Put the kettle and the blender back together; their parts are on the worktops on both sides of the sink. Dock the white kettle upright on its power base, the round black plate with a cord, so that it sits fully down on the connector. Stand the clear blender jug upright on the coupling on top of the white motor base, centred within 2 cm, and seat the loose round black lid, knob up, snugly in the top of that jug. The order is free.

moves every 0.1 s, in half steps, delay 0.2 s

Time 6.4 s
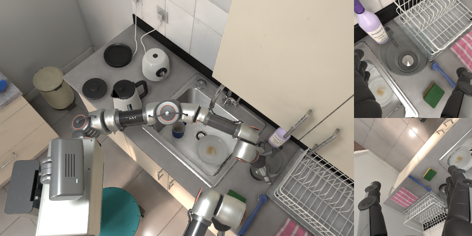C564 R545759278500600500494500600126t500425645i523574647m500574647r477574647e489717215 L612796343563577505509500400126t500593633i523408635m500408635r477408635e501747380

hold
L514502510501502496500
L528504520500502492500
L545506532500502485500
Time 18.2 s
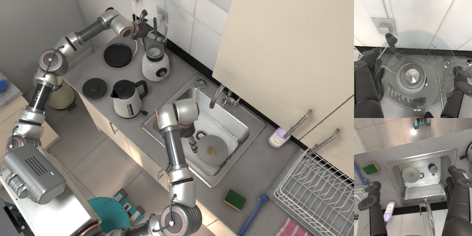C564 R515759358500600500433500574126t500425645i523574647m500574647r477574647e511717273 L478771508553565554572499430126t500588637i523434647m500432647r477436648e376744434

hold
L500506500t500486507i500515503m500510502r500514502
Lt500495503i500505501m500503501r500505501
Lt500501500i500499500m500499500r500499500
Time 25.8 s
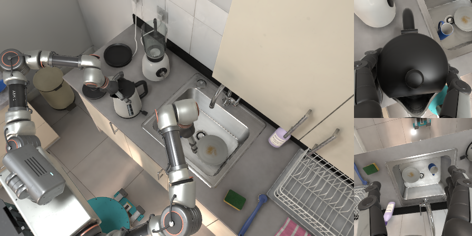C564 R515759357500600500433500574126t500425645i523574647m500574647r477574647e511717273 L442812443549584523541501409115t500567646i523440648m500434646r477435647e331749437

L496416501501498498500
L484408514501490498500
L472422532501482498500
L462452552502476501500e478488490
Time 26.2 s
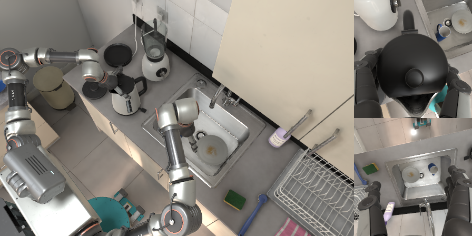C564 R515759358500600500433500574126t500425645i523574647m500574647r477574647e511717273 L441801444549585522542500409115t500567646i523440648m500434647r477435647e330747436

L459478565502470501500e479496492
L457488571502468499500e479504494
L456490568502468499500e481502495
L454488566502468501500
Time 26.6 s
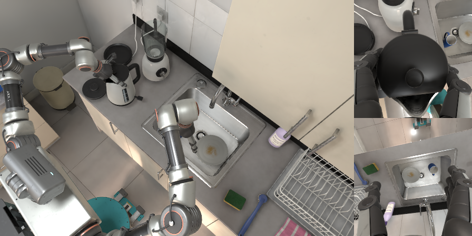C564 R515759358500600500433500574126t500425645i523574647m500574647r477574647e511717273 L434791455544585530557500418115t500567646i523440648m500434647r477435647e326745434

L456488567502468501500
L461492572502468499500
L464494577502468501500
L469496581502468501500
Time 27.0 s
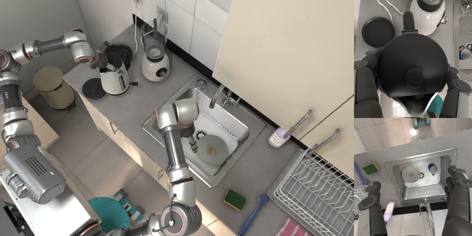C564 R515759358500600500433500574126t500425645i523574647m500574647r477574647e511717273 L424791472535585540575500434115t500567646i523440648m500434647r477435647e322746434

L475498582502470499500e522490504
L480500584502472499500e529490506
L485500583502474501500e539494509
L491502585502476501500e549496512
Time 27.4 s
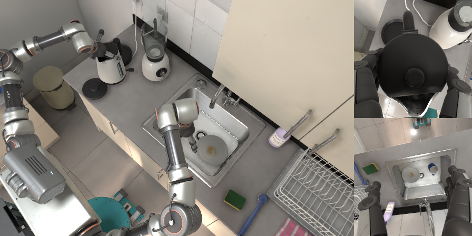C564 R515759358500600500433500574126t500425645i523574647m500574647r477574647e511717273 L417793494523585547590499457115t500567646i523440648m500434647r477435646e327746435

L498506587504480501500e557498512
L505508585504482499500e565502512
L508508583504482499500e573510513
L511506580504484501500t500476504i500515501r500518503e584518511
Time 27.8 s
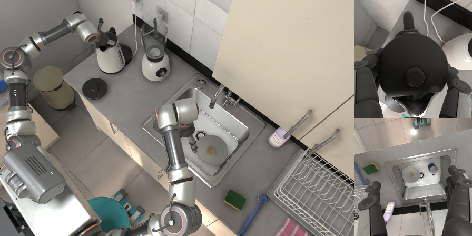C564 R514759358500600500433500574126t500425645i523574647m500574647r477574647e511717273 L415795512515585550596500472115t500567646i523440648m500434647r477436646e336746437

L510506574504484501500e589524509
L509502557502488499500e576524505
L506498537502494499500e558516502
L504492516504496501500
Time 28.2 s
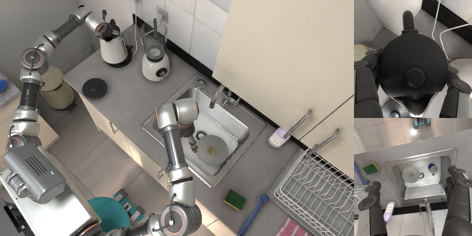C564 R515759358500600500433500574126t500425645i523574647m500574647r477574647e511717273 L416799531508585552599500485115t500567646i523440648m500434647r477436647e354751440

hold
hold
hold
hold
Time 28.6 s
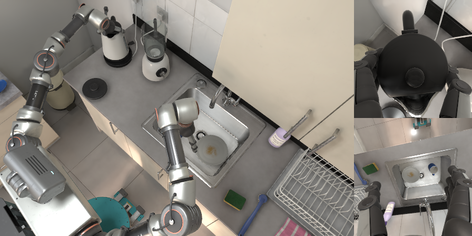C564 R515759358500600500433500574126t500425645i523574647m500574647r477574647e511717273 L417801537506585552599500489115t500567646i523440648m500434647r477436647e363753440

hold
L502488492
L503486490
L500484492
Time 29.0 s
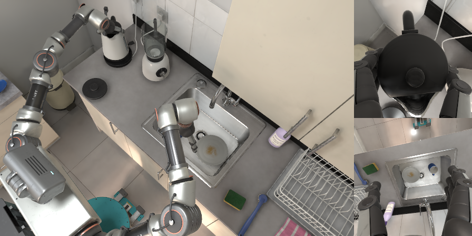C564 R515759358500600500433500574126t500425645i523574647m500574647r477574647e511717273 L417801537506585553599500488115t500567646i523441648m500434647r477436647e363753440

hold
hold
hold
L499502496
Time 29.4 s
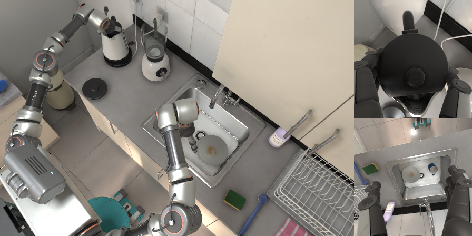C564 R515759358500600500433500574126t500425645i523574647m500574647r477574647e511717273 L417800536506585553599500488115t500567646i523441648m500435647r477436647e363753439

L501512498
L501514498
L502510494
L501504490504500499500
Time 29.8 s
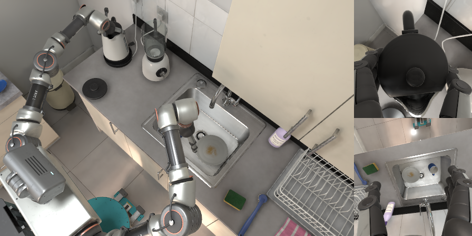C564 R515759358500600500433500574126t500425645i523574647m500574647r477574647e511717273 L417803537506585553599500488115t500567646i523441648m500435647r477436647e363754440

L499500487506502500500t500477504m500523503r500518503
L499498487506500500500
L501496488504500501500
L501496490502500501500
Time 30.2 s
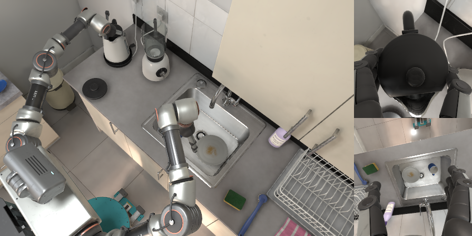C564 R515759358500600500433500574126t500425645i523574647m500574647r477574647e511717273 L418807536506583555599500488115t500567646i523441648m500435647r477436647e360755440

L499502496t500483503i500511501m500517502r500513502
L499500498t500494502i500504501m500506501r500504501
Lt500500501i500499500m500499500r500499500
Lt500500501i500499500m500498500r500498500
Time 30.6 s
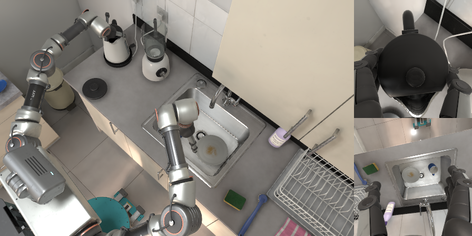C564 R515759358500600500433500574126t500425645i523574647m500574647r477574647e511717273 L418807535506582556599501488115t500568646i523441648m500435647r477436647e359754440

Lt500500501i500498500m500498500r500498500
L498500499500500500500t500500501i500498500m500498500r500498500
Lt500503500i500492500m500495500r500495500
Lt500509497i500484497m500490498r500489498
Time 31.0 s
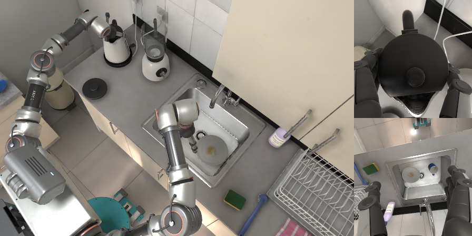C564 R515759358500600500433500574126t500425645i523574647m500574647r477574647e511717273 L418807535506582556599501488122t500571645i523438648m500432646r477434647e359754440

Lt500514494i500481494m500487495r500486495
Lt500514492i500487494r500489495
L500500500t500509494
Lt500502498
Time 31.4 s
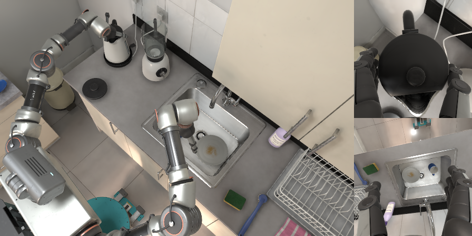C564 R515759357500600500433500574126t500425645i523574647m500574647r477574647e511717273 L418807535506582556599501488126t500579643i523423645m500423645r477424645e359755440

Lt500499500
hold
L500498500t500499501
L499486498
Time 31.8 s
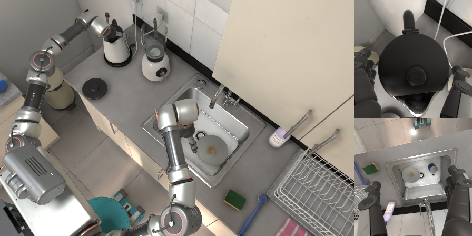C564 R515759357500600500433500574126t500425645i523574647m500574647r477574647e511717273 L418807535506582556599501488126t500586638i523417641m500417641r477417642e359755440

L499470496
L499452489
L497442480500502500500
L494448457502508501500
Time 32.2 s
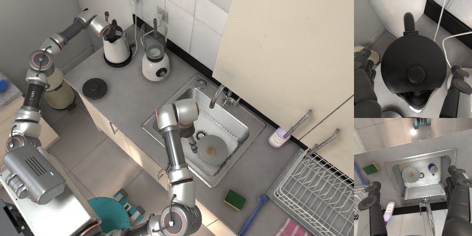C564 R515759358500600500433500574126t500425645i523574647m500574647r477574647e511717273 L418804534506583556599501488126t500585639i523417641m500417641r477417642e358753440

L491464435502514499500
L491480431503514497500e417490493
L491490437502512499500
L495494453501510498500
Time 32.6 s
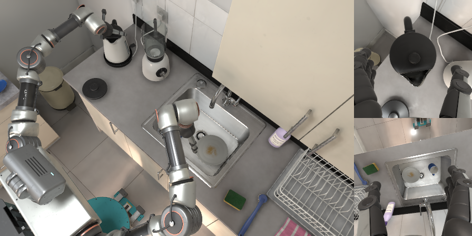C564 R515759357500600500433500574126t500425645i523574647m500574647r477574647e511717273 L417793525510582557598501482126t500585639i523417641m500417641r477417642e347746438

L499498468500508500500
L501500484
hold
L500500500498500499500
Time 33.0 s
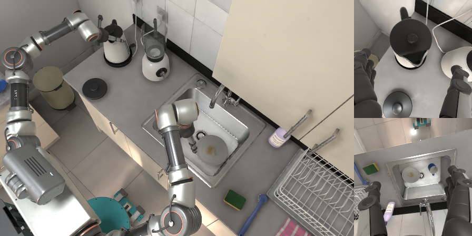C564 R514759357500600500433500574126t500425645i523574647m500574647r477574647e511717273 L415792514515580558597500475126t500585639i523417641m500417641r477417642e336746437

hold
hold
Lt500498501i500497499m500501501r500497498
L500500500t500495503i500493496m500504503r500491495
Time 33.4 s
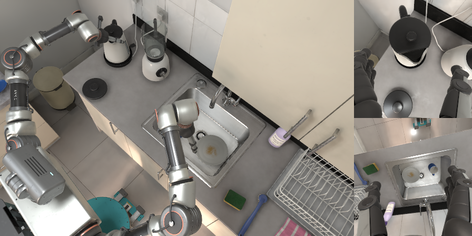C564 R514759358500600500433500574126t500425645i523574647m500574647r477574647e511717273 L415792514515581557597500474126t500585639i523417641m500417641r477417642e335746437

Lt500492504i500486492m500507504r500485491
Lt500492505i500484490m500508504
Lm500506503r500489492
Li500494495r500493495
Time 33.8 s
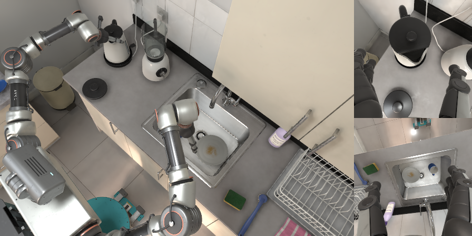C564 R515759357500600500433500574126t500425645i523574647m500574647r477574647e511717273 L415792514515581557597500474126t500580642i523407636m500421644r477406635e335746437

hold
hold
L492502485502498499500t500496500m500503500
L481504465502496499500t500491500m500509500
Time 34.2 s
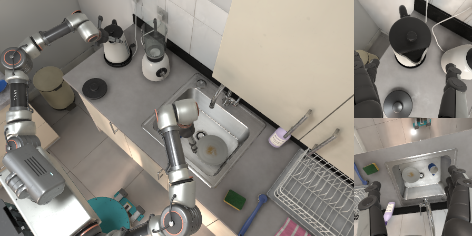C564 R515759357500600500433500574126t500425645i523574647m500574647r477574647e511717273 L415792514515581557597500474126t500576645i523400632m500426646r477397629e335746437

L468504443504492499500t500489500m500512500
L461508426504490499500t500490500m500511500
L455510417504488499500t500491499m500511499
L452512412506488500500t500493500m500511500
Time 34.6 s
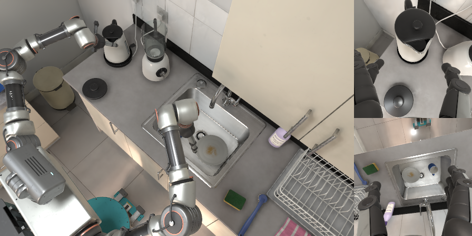C564 R515759358500600500433500574126t500425645i523574647m500574647r477574647e511717273 L410793504513579560598500479112t500567646i523401633m500436647r477397629e328747436

L453514410506488502500t500494500m500512500
L453518410506486502500t500494499m500512500
L456532415506486500500t500493499m500511500
L460550422506488500500t500492499m500505500
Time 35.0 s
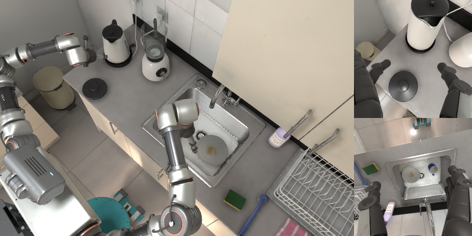C564 R514759357500600500433500574126t500425645i523574647m500574647r477574647e511717273 L399795485508575566599500488091t500559646i523401633m500450647r477397629e314752432

L468570437508490500500t500491500m500504500
L478588454508494500500t500491500
L487598473508496500500t500497500m500501500
L495600488506498500500t500496500i500497498m500512499r500501501e516524511
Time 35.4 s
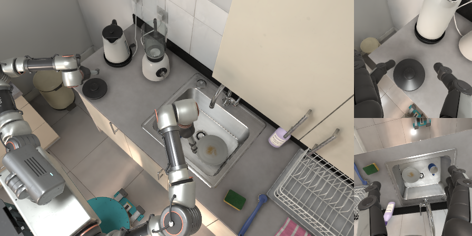C564 R514759357500600500433500574126t500425645i523574647m500574647r477574647e511717273 L391808469503570571600500496075t500550645i523401633m500458647r477397629e307759430

L499594496506498502500t500501500i500496496m500501500r500501500e525518515
L502584501506500502500t500496500e525520515
L502564501t500496500r500499499
L501542498502500499500t500498500i500499499m500501500
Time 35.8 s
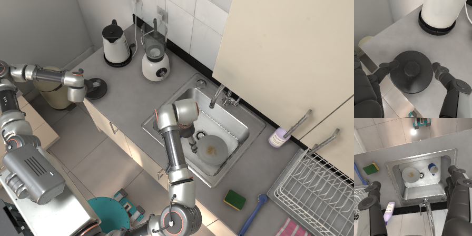C564 R514759358500600500433500574126t500425645i523574647m500574647r477574647e511717273 L390829467502566575600500498066t500547645i523399631m500463646r477399631e309764432

L501520498t500497500m500499500r500497498
L500506500r500497497
Lr500498498
hold
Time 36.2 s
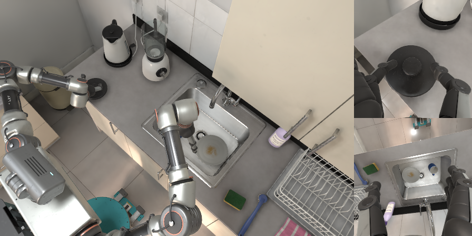C564 R514759358500600500433500574126t500425645i523574647m500574647r477574647e511717273 L390837467502564576600500497065t500544645i523398629m500461647r477399631e313767434

Lm500499500
hold
L499500502
L499502504
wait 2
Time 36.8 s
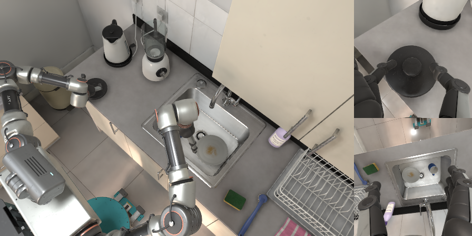C564 R515759357500600500433500574126t500425645i523574647m500574647r477574647e511717273 L390837467502565576600500497066t500543645i523398629m500459647r477398629e313767434

hold
L499512504t500499500m500502500
L500526508t500493499i500502502m500510499r500502502
L502534509t500498500i500500501m500504500r500501500
L502536507m500499500r500500499
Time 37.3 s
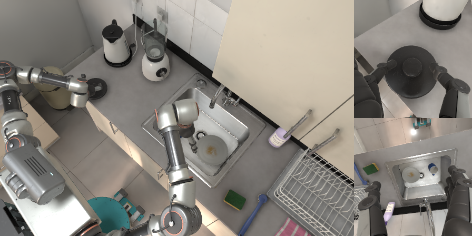C564 R515759357500600500433500574126t500425645i523574647m500574647r477574647e511717273 L390838468502565576600500498065t500543645i523398629m500460647r477398629e313767434

L501530504i500499499r500499499
L500522500
L499512498
hold
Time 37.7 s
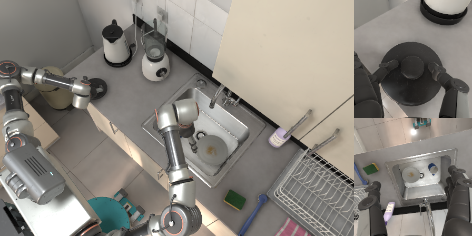C564 R515759358500600500433500574126t500425645i523574647m500574647r477574647e511717273 L390846469502565576600500497060t500540645i523399630m500462646r477398629e316768435

Li500497497
Lt500497500i500498498m500503500
Lt500492500m500508500
Lt500488500m500512500
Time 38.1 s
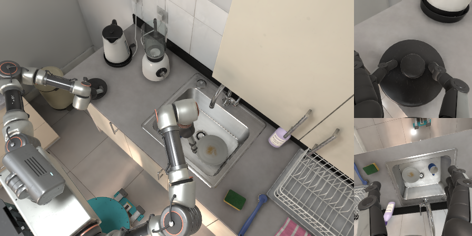C564 R514759357500600500433500574126t500425645i523574647m500574647r477574647e511717273 L390847469502565576600500497061t500540645i523399631m500461646r477398629e316769435

Lt500488500m500512500
Lt500497499m500507499
Lt500489497i500501500m500521494r500505504
Lt500479493i500503503m500534486r500506505
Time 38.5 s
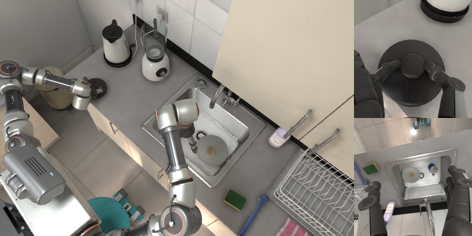C564 R514759357500600500433500574126t500425645i523574647m500574647r477574647e511717273 L390847469502565576600499497047t500533645i523400632m500468647r477398629e316769435

Lt500475492i500506504m500536485r500506505
Lt500472490i500505504m500539483r500506505
Lt500472491i500506504r500506505
Li500507504r500507505
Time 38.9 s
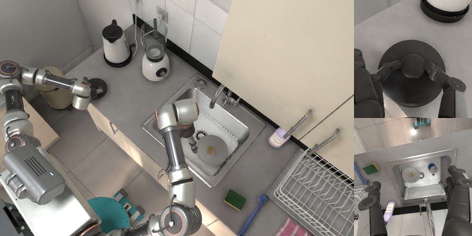C564 R515759357500600500433500574126t500425645i523574647m500574647r477574647e511717273 L390847469502565576600499497044t500532645i523406636m500471646r477403634e316769435

Lt500473491i500505503r500507504
Li500506503r500506504
L500498500i500507504r500506504
L500482500r500507504
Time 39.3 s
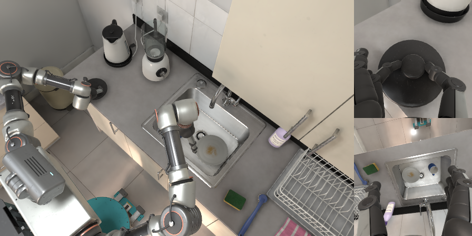C564 R515759357500600500433500574126t500425645i523574647m500574647r477574647e511717273 L390847469502565576600499497043t500532644i523413641m500471646r477412640e316769435

L502462501i500505503r500503502
L501440498500502500500
L502420494500504500500r500501500
L502408492500504500500r500500499
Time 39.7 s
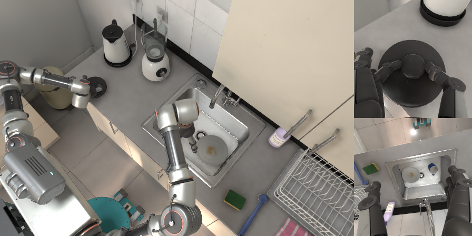C564 R515759358500600500433500574126t500425645i523574647m500574647r477574647e511717273 L390841469502565576600500497043t500532644i523419644m500471646r477417643e315768435

L507402491500508500500e469486483
L506400493500510500500r500502501e476486483
L506400493500510500500r500505502
L508400494502510501500
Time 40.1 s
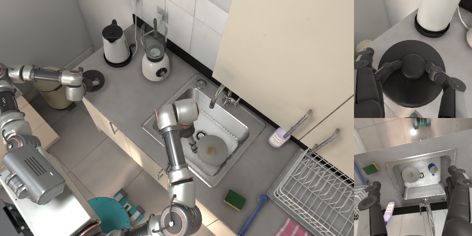C564 R514759358500600500433500574126t500425645i523574647m500574647r477574647e511717273 L391820467506565576600500492043t500532644i523420645m500471646r477417643e307766431

L512400495502510501500
L521400500500510500500
L529404506500512500500
L540410513500514500500
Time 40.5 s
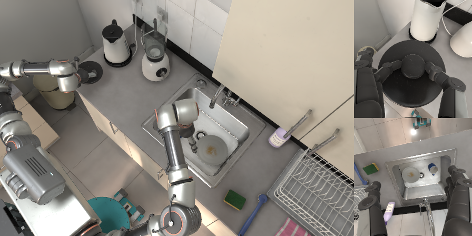C564 R514759358500600500433500574126t500425645i523574647m500574647r477574647e511717274 L393798466512565575599500484043t500532644i523420645m500471646r477421644e303763428

L550416521500514500500
L561426528500514500500e544448513
L568434532502514499500
L575442536502516499500
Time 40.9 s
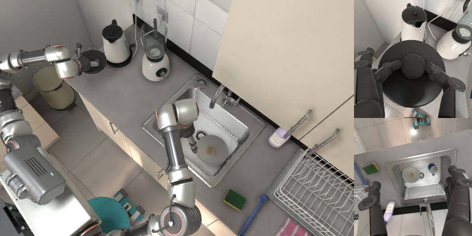C564 R514759358500600500433500574126t500425645i523574647m500574647r477574647e511717274 L403778469520565573596500474043t500532644i523420645m500471646r477421644e309756430

L578450541501516498500
L579456543501516498500
L581458544502516501500
L581460544502514501500e567468506
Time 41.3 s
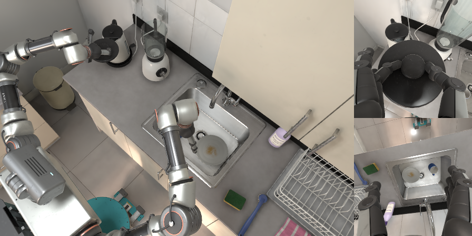C564 R515759357500600500433500574126t500425645i523574647m500574647r477574647e511717273 L420766478529565570593500463043t500532644i523420645m500471646r477421644e321746433

L581460544501514498500e567470505
L581460544501514498500
L583466544502514499500
L584476547502512499500
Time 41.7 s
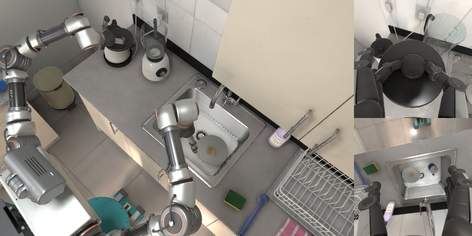C564 R515759357500600500433500574126t500425645i523574647m500574647r477574647e511717273 L439756487536565566588500453043t500532644i523420645m500471646r477421644e336739435

L586486549502508499500
L588496548502506499500
L589506546
L583512544
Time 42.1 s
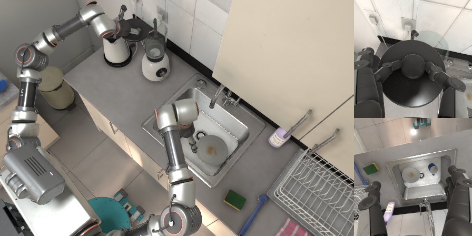C564 R514759358500600500433500574126t500425645i523574647m500574647r477574647e511717273 L461751499542565563584500445043t500532644i523420645m500471646r477421644e361736435

L574514540
L554514530
L534512520
L514508510500500500500
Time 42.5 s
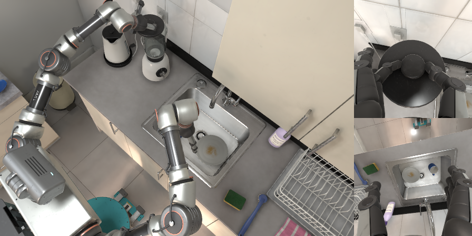C564 R515759358500600500433500574126t500425645i523574647m500574647r477574647e511717273 L476753506542565563583500445043t500532644i523420645m500471646r477421644e379738431

hold
L498500499502500499500
hold
hold
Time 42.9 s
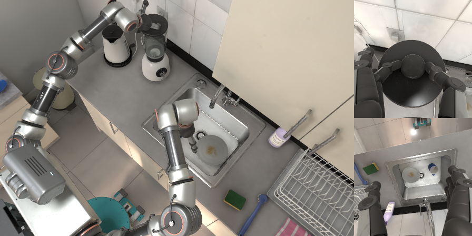C564 R515759358500600500433500574126t500425645i523574647m500574647r477574647e511717273 L479755508542565563583500444043t500532644i523420645m500471646r477421644e387740429

L502510501
L504518501
L502522501
L500522500
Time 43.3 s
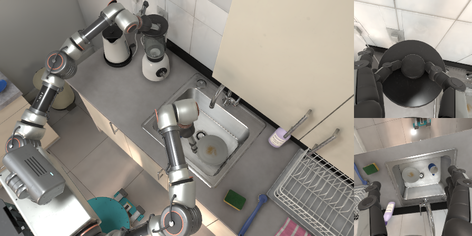C564 R515759357500600500433500574126t500425645i523574647m500574647r477574647e511717273 L479756508543564564583500444043t500532644i523420645m500471646r477421644e386740430

L500518500
L502514501
L501516502
L503520505
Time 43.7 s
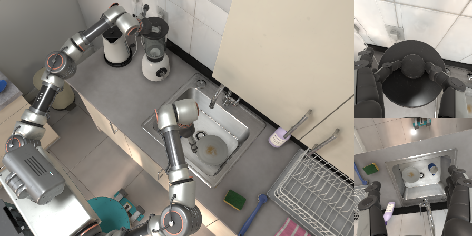C564 R514759358500600500433500574126t500425645i523574647m500574647r477574647e511717273 L479760508543564564583500445043t500532644i523420645m500471646r477421644e385742431

L505526505
L506530508
L506536510497500503500
L507540512
